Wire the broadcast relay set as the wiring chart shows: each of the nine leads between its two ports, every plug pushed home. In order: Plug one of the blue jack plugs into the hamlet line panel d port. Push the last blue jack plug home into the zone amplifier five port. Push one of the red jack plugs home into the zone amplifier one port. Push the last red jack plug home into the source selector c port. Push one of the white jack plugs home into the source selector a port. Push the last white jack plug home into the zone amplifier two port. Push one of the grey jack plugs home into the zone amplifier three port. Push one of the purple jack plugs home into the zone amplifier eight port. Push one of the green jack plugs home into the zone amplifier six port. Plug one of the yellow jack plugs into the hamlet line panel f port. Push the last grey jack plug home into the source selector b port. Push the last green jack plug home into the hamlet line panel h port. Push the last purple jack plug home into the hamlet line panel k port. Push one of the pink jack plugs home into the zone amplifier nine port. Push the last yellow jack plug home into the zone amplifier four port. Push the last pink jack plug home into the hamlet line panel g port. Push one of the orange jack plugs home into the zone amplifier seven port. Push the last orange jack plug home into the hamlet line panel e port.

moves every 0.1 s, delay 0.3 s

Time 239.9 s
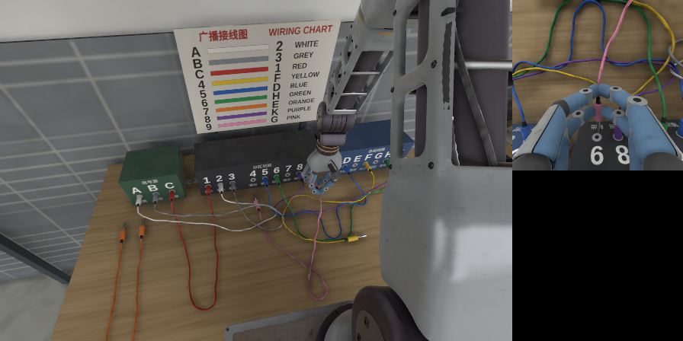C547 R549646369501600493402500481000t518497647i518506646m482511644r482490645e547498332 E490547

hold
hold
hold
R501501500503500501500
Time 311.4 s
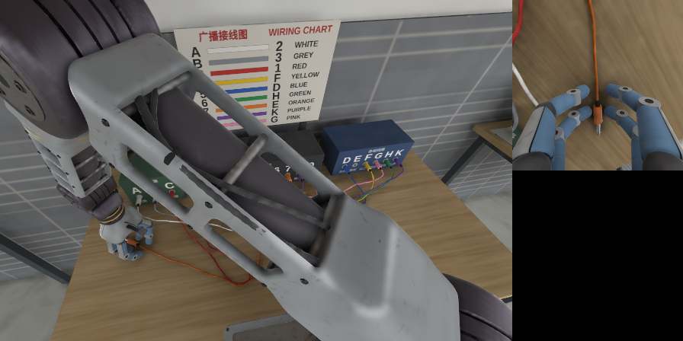C547 R416656325505600498461500408023t518481647i518519646m482517645r482483645e463517300 E490547

Rt500505500i500495500m500497501r500503501
Rt500505500i500495500m500496501r500504501
Rt500505500i500495500
Rt500505500i500495500m500495500r500505500
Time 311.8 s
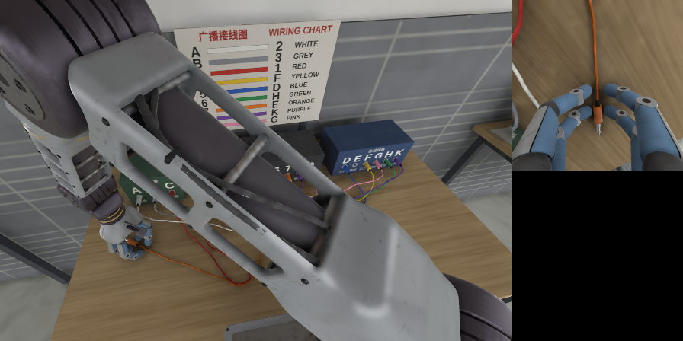C547 R416656325504600498461500408014t518486647i518516647m482517646r482483646e464517300 E490547

Rt500505500i500495500m500494500r500506500
Rt500505500i500495500
Rt500505500i500495500m500499500r500502500
R501506500499500499500t500506500i500494500r500500499
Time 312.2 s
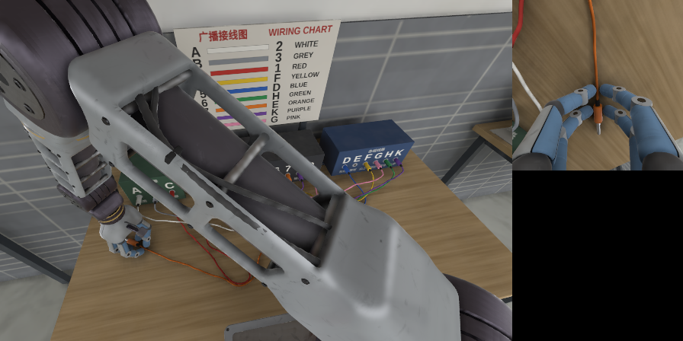C547 R416656325504600498461500408003t518491647i518511647m482515647r482485647e464517300 E490547

Ri500493499
Rt500503499i500494499r500501500
Rt500515492i500479490m500482493r500518493
Rt500526483i500464476m500466481r500534481
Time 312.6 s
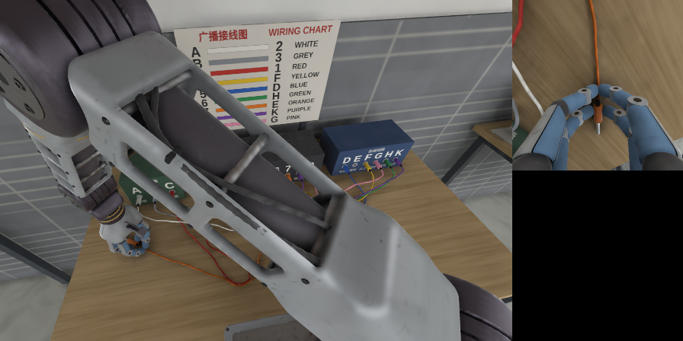C547 R416656325504600498461500408000t518495648i518508648m482514647r482486647e464517300 E490547

Rt500533476i500455463m500457470r500543470
Ri500456464
R502504500m500459471
R503494500r500541471
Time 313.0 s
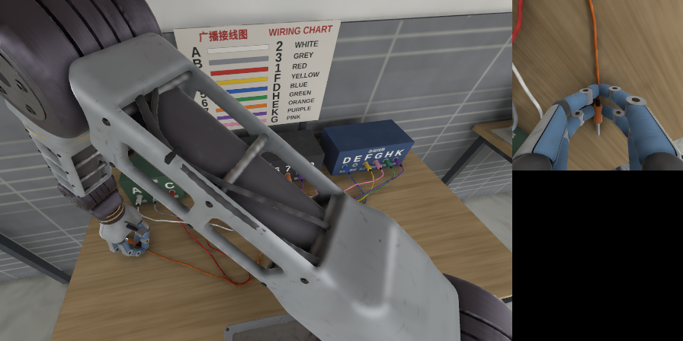C547 R416656325504600498461499408000t518497647i518507648m482512646r482488646e464517300 E490547

R505482501
R506464501
R509453503
R522459506500503500500
